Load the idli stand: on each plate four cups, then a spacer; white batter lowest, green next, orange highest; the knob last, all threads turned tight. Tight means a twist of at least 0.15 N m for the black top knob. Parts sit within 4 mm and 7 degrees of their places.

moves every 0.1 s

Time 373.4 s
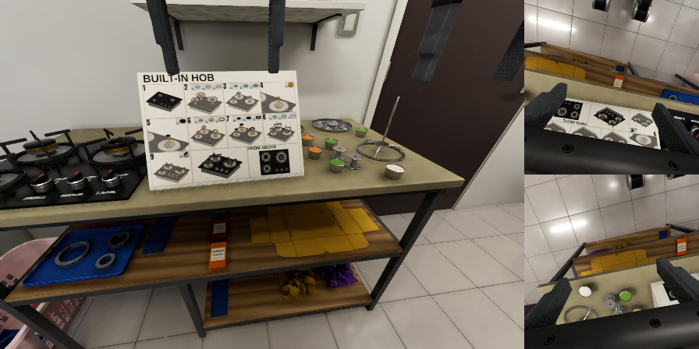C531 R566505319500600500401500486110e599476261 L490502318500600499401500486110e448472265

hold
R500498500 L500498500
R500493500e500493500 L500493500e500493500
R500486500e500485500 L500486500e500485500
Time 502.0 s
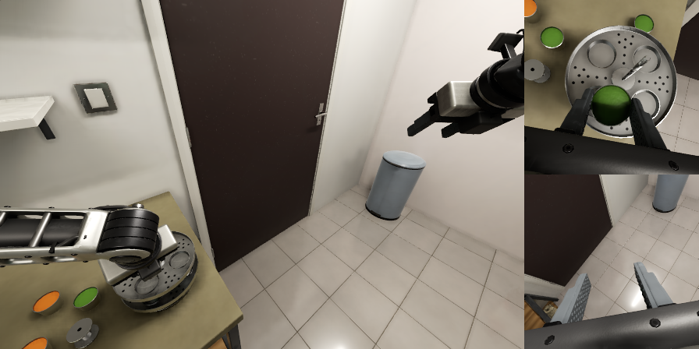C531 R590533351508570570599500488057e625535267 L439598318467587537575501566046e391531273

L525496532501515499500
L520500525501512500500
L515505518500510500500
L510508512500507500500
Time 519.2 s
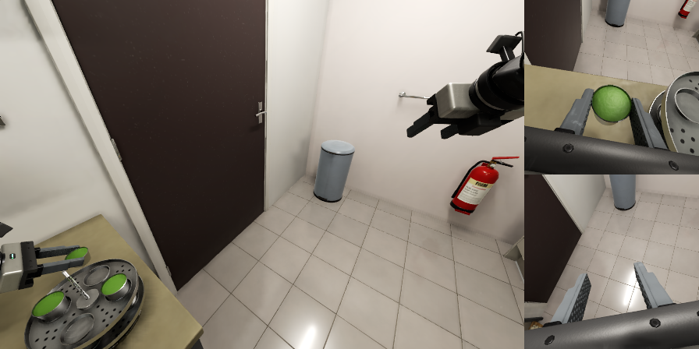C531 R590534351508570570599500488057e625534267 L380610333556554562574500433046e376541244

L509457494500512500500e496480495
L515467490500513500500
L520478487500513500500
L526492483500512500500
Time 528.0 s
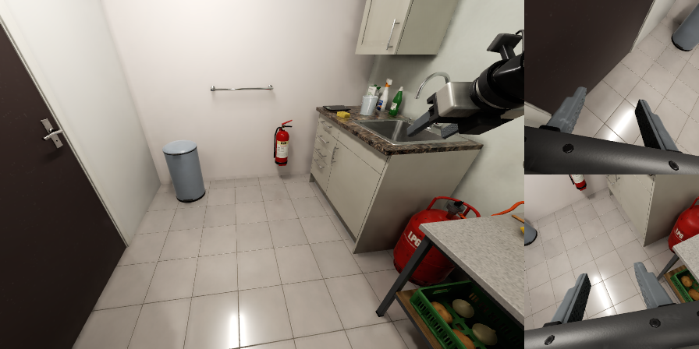C531 R590533351508571570599500488057e625534268 L315598305456571556579500562064e372534217

B466500500
B460500500
B454500499
B449500500
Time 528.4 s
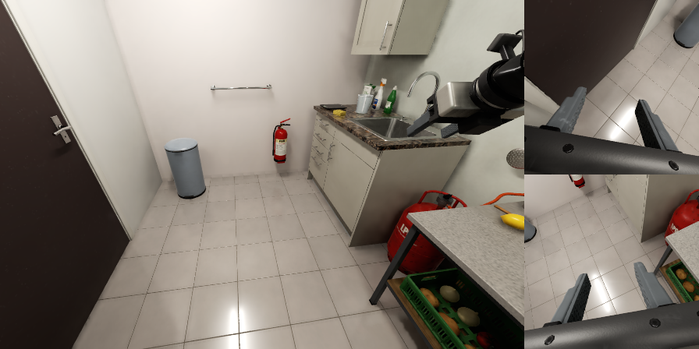C531 R590533351508571570599500488057e625534269 L315598305456571556579500562064e372534218

B444500500
B440500500
B436500500
B433500500
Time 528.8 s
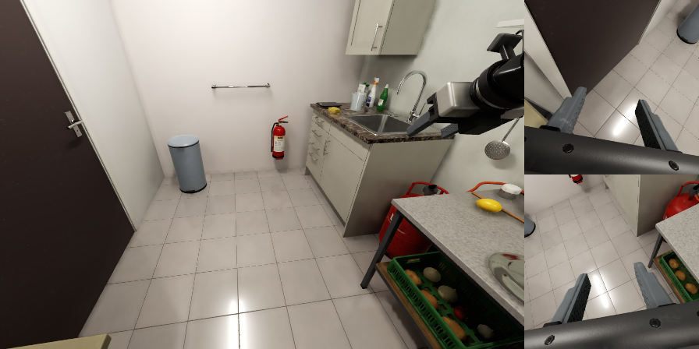C531 R590533351508571570599500488057e625534270 L315597305456571556579500562064e372534219

B430500500
B428500500
B427500500
B426500500
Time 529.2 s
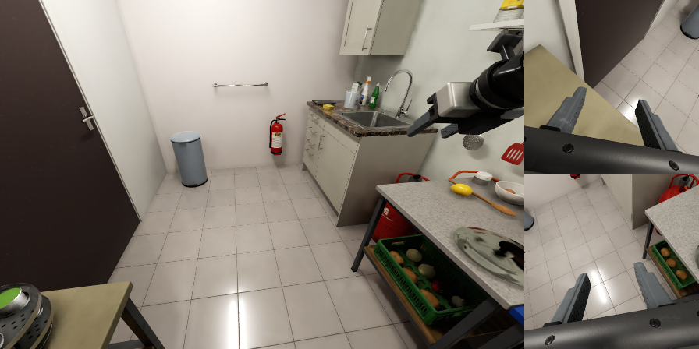C531 R590533351508570570599500488057e625534271 L315597305456571556579500562064e372534219

B426500500
B427500500
B429500500
B431500500
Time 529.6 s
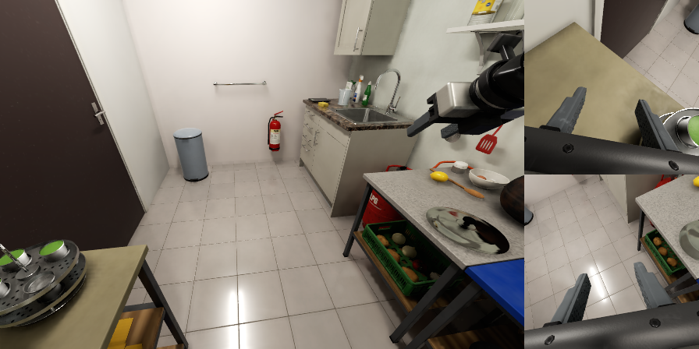C531 R590533351508570570599500488057e625534271 L315597305456571556579500562064e372534219

B433500500
B436500500
B440500500
B445500500
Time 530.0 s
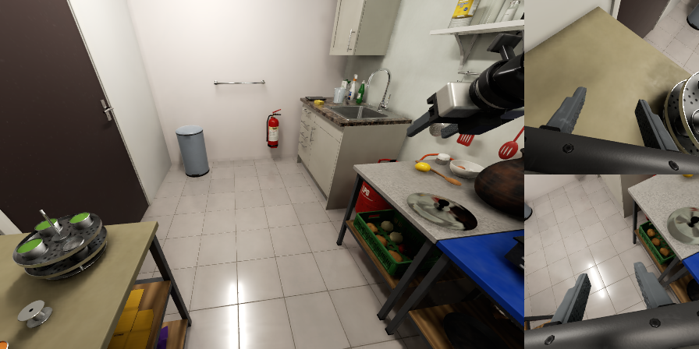C531 R590533351508570571599500488057e625534270 L315597305456570556579500562064e372534218

B451500500
B456500499
B461500499
B467500500
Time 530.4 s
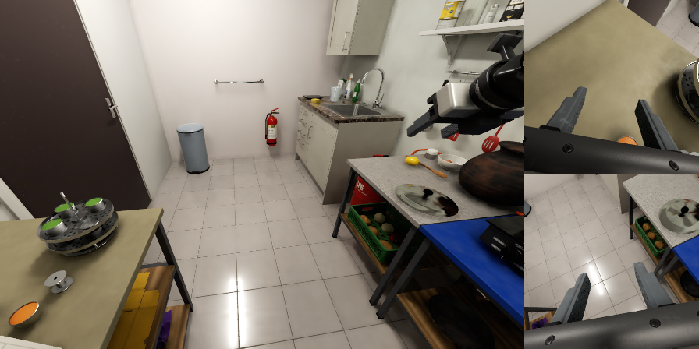C531 R590533351508570571599500488057e625534269 L315597305456570556579500562064e372534217

B474500501
B481500500
B488500500
hold
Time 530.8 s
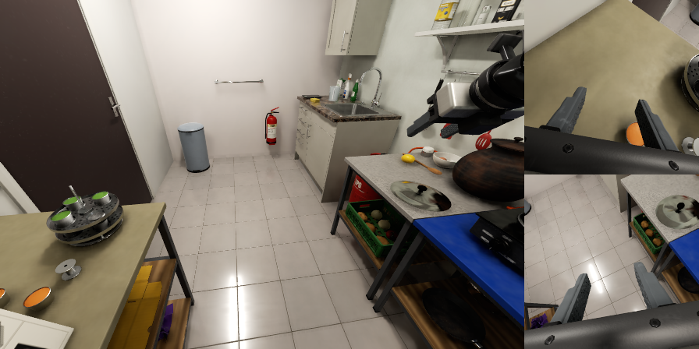C531 R590533351508570571599500488057e625534267 L315597305456570556579500562064e372534216

B499500507
B501500519
L499500499 B500500534
R499499500 L498500498 B500500547
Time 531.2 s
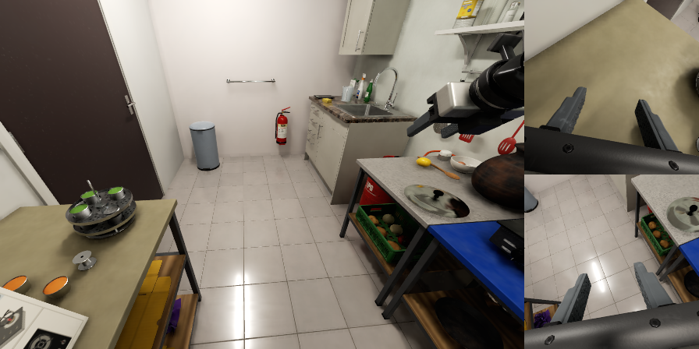C531 R590533351508571570599500488057e626534265 L315597305456571556579500562064e372534218

L499500498 B500500559
R498500501 B500500567
L500500499 B499500572
L499500499 B499500574
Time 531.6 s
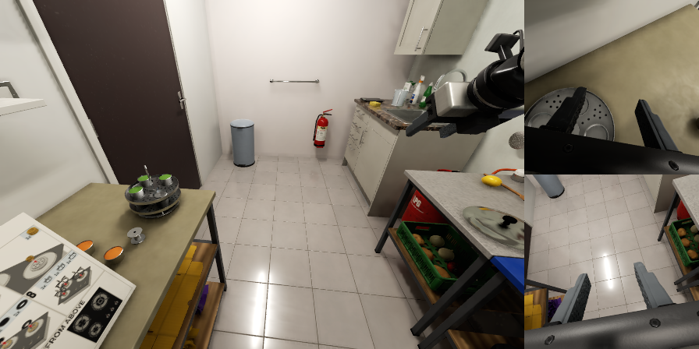C531 R590533351508571570599500488057e626535264 L315597305456571556579500562064e372534219

B500500573
B500500568
B500500561
L501500501 B500500550
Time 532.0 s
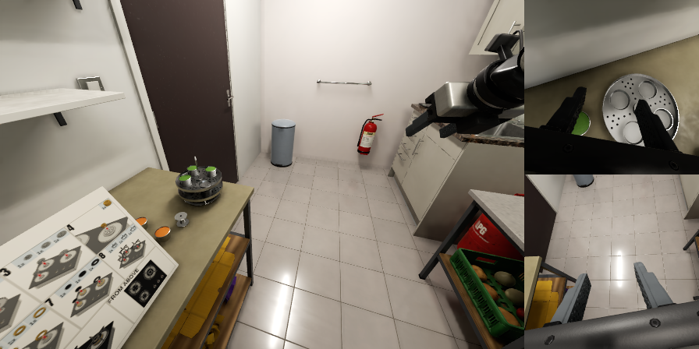C531 R590533351509571570599500488057e626535265 L315597305456571556579500562064e372534217

R501500499 B500500538
B500500523
L501500501 B500500509
R502500499 L501500502
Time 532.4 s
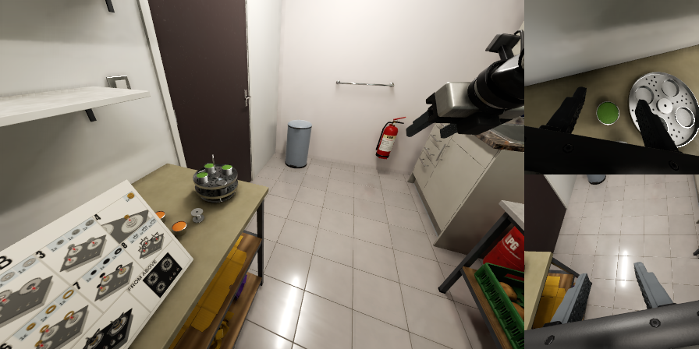C531 R590533351509571570599500488057e625535267 L315598305457571556579500562064e372534215

hold
hold
hold
L500507501500502500500
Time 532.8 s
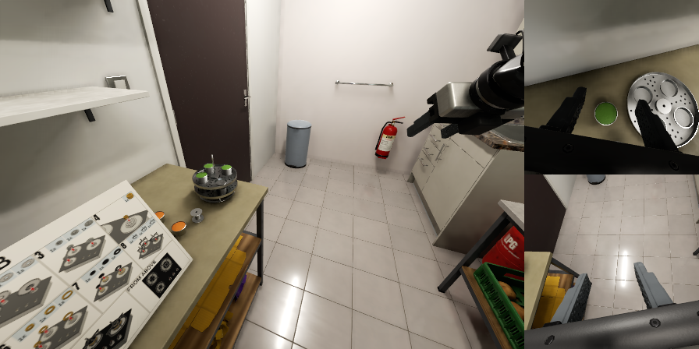C531 R590533351508570570599500488057e625534267 L315598305457571556579500561064e372534215

L500515502500504500500
L500524503500506500500
L501530504500508500500
L501532504500508500500
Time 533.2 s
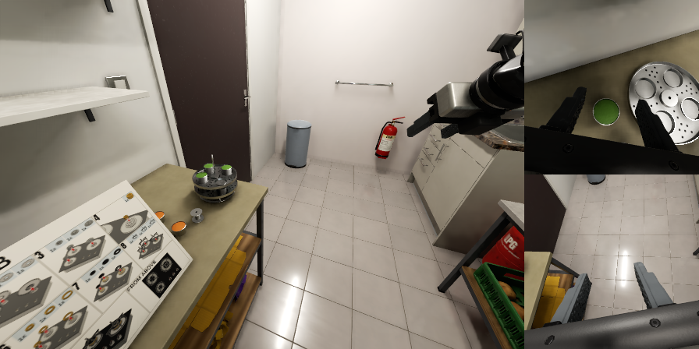C531 R590533351508571570599500488057e625534267 L315608307462571560585500553064e372536220

L500530504500507500500
L499523503500506500500
L500516502500505500500
L500508501
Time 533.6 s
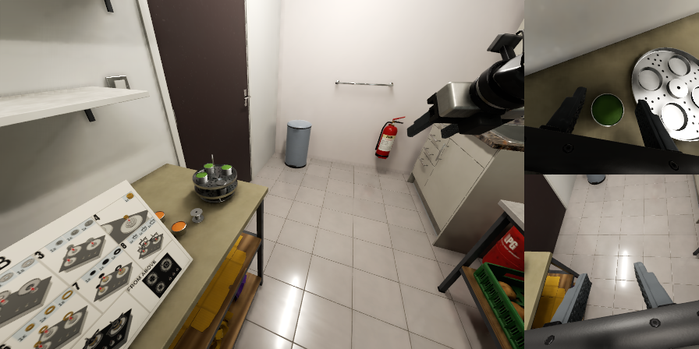C531 R590533351508571570599500488057e625534267 L315617308467571563588500547064e372541225

hold
hold
hold
hold
L500505500
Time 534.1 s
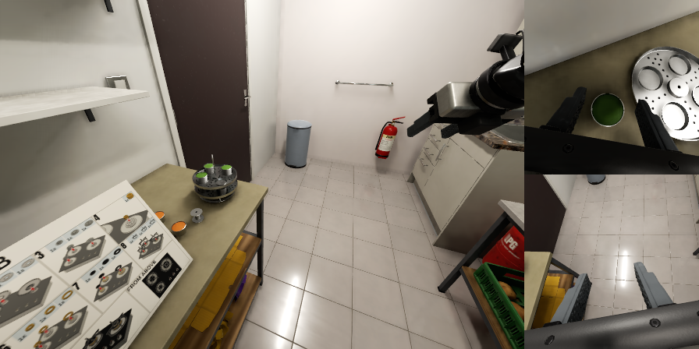C531 R590533351508570570599500488057e625534267 L315618308467571563588500547064e372542226

L500511500
L500517501
L500517501
L500515501
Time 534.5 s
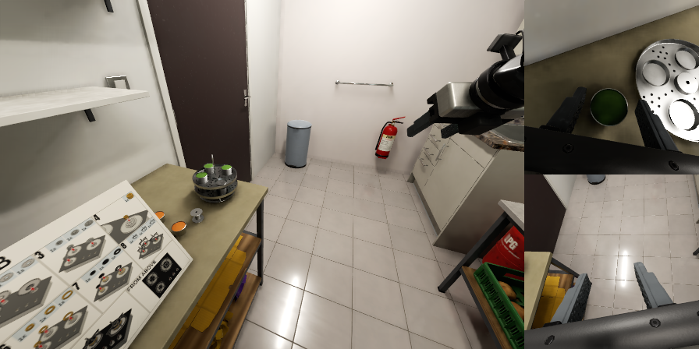C531 R590533351508571570599500488057e625534267 L315624308467571563588500547064e373545228

L500512500
L500507500
hold
L500500500
hold
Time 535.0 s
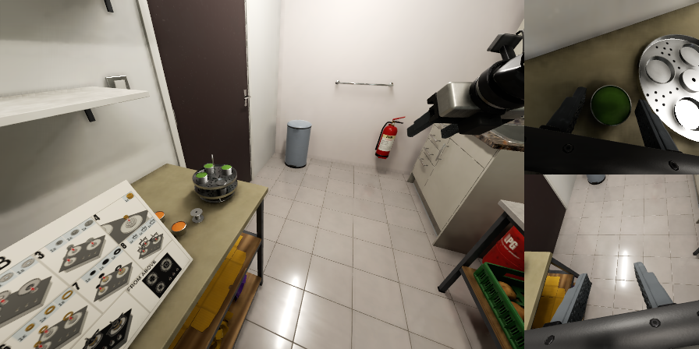C531 R590533351508570570599500488057e625534267 L315627308467571563588500547064e374548230

L500500500500500500460
L500500500500500500460
L500500500500500500460
L500500500500500500490
L500499500500500500490
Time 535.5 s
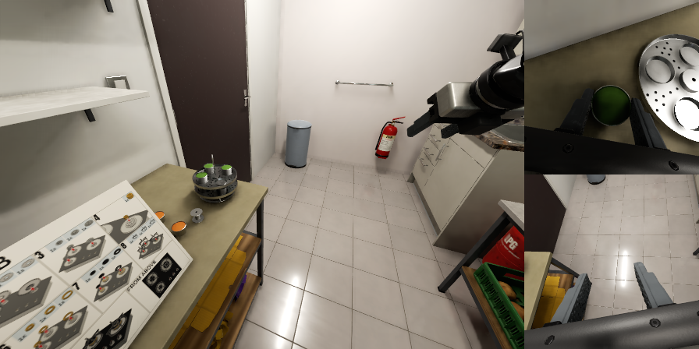C531 R590533351508571570599500488057e625534267 L315627308467571563588500547046e374548230

L500493500500500500490
L500485501
L500479506
L502476513500501500500
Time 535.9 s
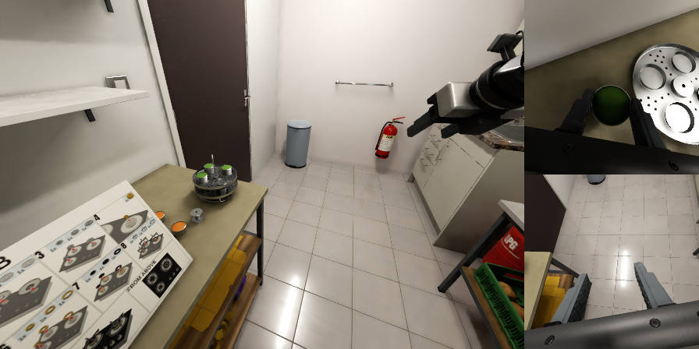C531 R590533351508570570599500488057e625534267 L315620310467571563589500546046e373544229

L503473522500503500500
L504470528500504500500
L505468532500504500500
L505467533500504500500
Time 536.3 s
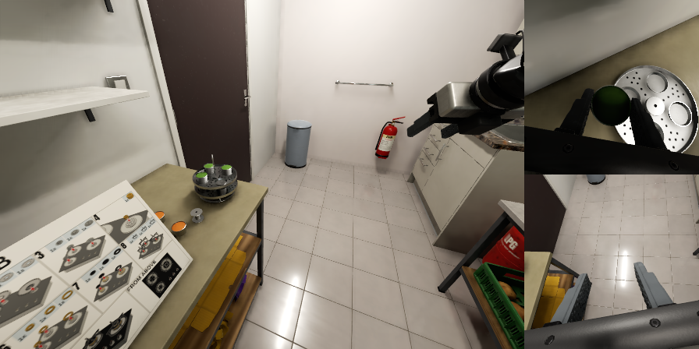C531 R590533351508570570599500488057e625534267 L317607322471571564591500541046e373541232

L506470531500503500500
L505475525500503500500
L503482518
L502488512501502500500
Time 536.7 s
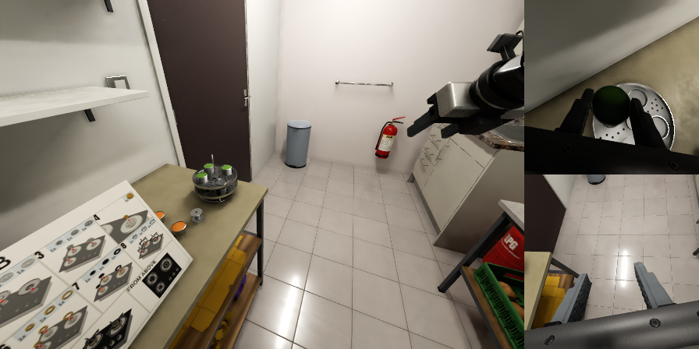C531 R590533351508570570599500488057e625534267 L319598332473571565592500538046e374540239

L501494506
L501498502
hold
hold
B500500499
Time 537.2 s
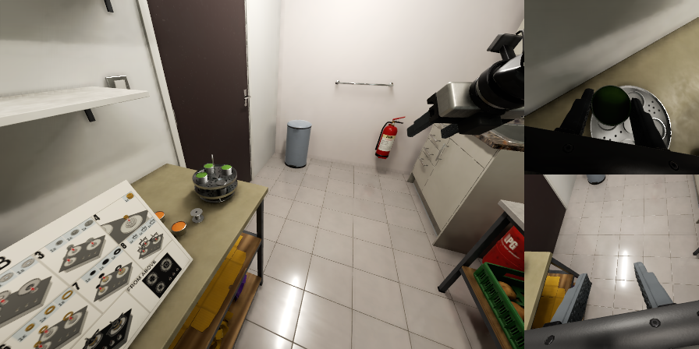C531 R590533351508571570599500488057e625534267 L319597333474570566593500537046e374540240

L500500500 B500500492
B500500479
R501500500 L501500501 B500500465
L502500502 B500500451
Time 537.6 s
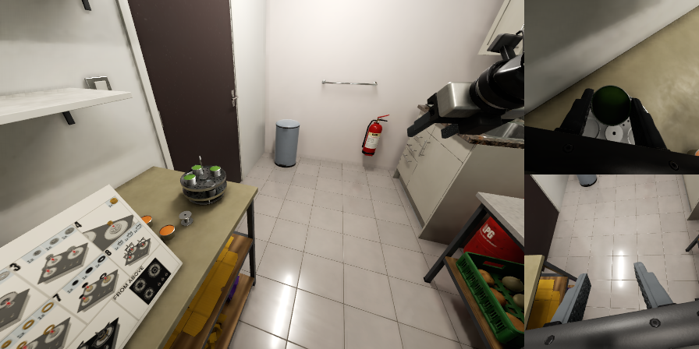C531 R590533351508571570599500488057e625534269 L319597333474570566593499537046e374540238

R502500499 B500500440
L501499501e499497503 B500500432
Le499495503 B500500428
L500499501 B500500426
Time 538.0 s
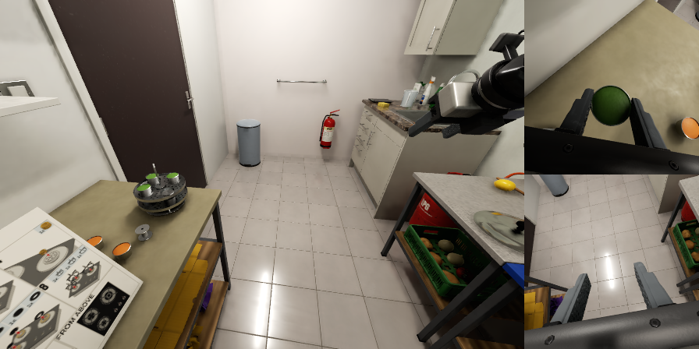C531 R591533350508570570599500488057e624534270 L320597333474571566593499537046e374539237

B500500427
L500500500 B500500432
B500500440
B500500451
